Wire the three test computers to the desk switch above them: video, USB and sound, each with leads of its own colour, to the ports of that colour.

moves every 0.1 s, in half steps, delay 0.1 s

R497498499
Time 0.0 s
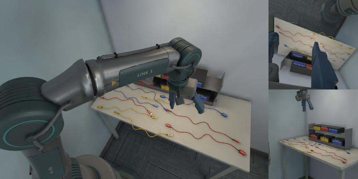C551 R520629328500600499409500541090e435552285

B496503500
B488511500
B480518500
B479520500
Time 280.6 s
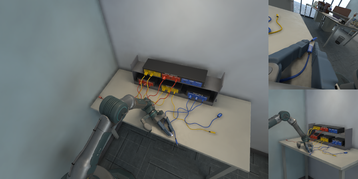C551 R524732339556530423420497441014e451640338

R502432510516482515500
R507432513520478519500
R510444513518474522500
R513452515517472522500
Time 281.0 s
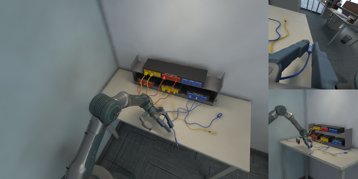C551 R525720341561543433428496431014e445624330

R514456514518470519500
R517458517517468517500
R519460521517466515500
R521462527515466514500
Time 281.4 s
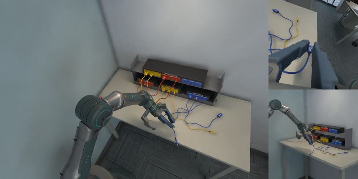C551 R528711344566559453445496417014e440611318

R523462531515464512500
R524464533515464508500
R524466533514462507500
R525468536512462504500
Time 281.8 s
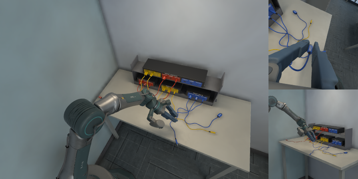C551 R534704350569569477468501405014e436603308

R526468538511462503500
R526468541510460500500
R528468541509460496500
R527470541509460495500
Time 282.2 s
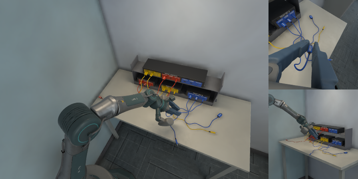C551 R539698358570571502495508400014e436600301

R527470540510460493500
R527474542508462492500
R528476541506462488500
R528478543507462487500
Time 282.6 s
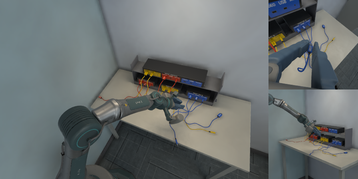C551 R546693367569568526523513404014e437600298

R528476543508462485500
R525480543507462485500
R527482543507464483500
R529482544507466481500
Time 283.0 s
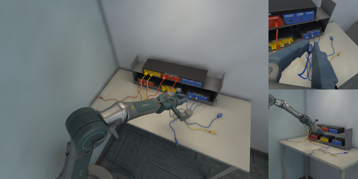C551 R552689376565560547550513414014e442602298

R527486543508466477500
R527488543509466478500
R527490543509468478500
R524494542508470476500
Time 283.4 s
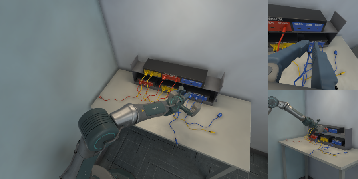C551 R558687385559548565571508430014e450607299

R522494538510472474500
R520494533509476478500
R516494528508480481500
R509494518506486487500
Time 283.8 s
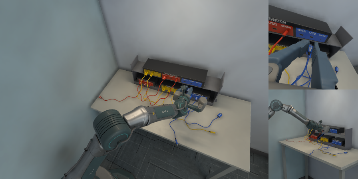C551 R563687394551536578584499446014e459614301

R503494510505492491500
R500496504
hold
hold
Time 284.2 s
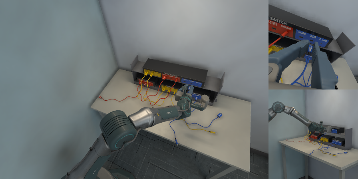C551 R565687397547530583588494452014e463618302

hold
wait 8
R500496506
R505496515499498498500
R507498521497498499500
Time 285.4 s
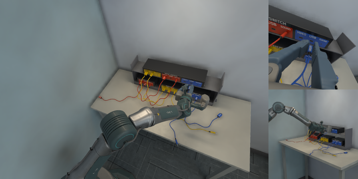C551 R565686398547530583588494452014e463618303

R509498520
R507496517
R507496515
R504496511
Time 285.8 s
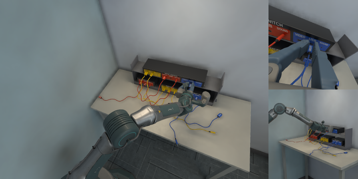C551 R568687402547531583588493453014e464621305

R501496510
hold
R499498504
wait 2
R499496511
